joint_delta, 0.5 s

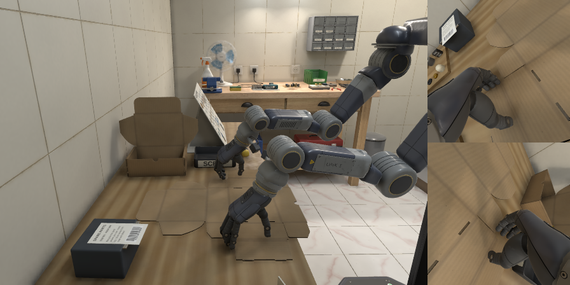R joints -5 46 -21 54 -9 -77 15, 633 -131 825, -16 -31 -94, 98 1 -18, 44, tips 15 18 124, 21 79 125, 4 76 125, -12 76 122, -28 78 109. L joints -6 40 20 65 -8 -77 -12, 612 232 823, -19 0 -98, -98 0 19, 76, tips 15 -2 124, 21 -92 125, 4 -92 125, -12 -92 122, -27 -92 108. Torso joints 587. Base. Camera 700 873 1289, 0 -95 -32, -100 1 -1

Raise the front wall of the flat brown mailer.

R559364495706481421453497t500500500i502492500r500500500l500501500 L436383496675513432545499t500500500i500501500m500501500r500500500l500498500 B500500500
